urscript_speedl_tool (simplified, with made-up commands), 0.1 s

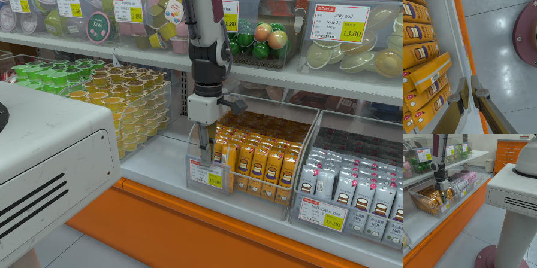R 16 424 652, 0 100 -1, -47 -1 -88, 7. Camera 554, 0 48 88, 100 0 0

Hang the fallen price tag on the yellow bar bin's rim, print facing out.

speedl(in_tool([0.001, -0.020, 0.001, 0.00, 0.00, 0.00]), a=5)
rq_move(254)
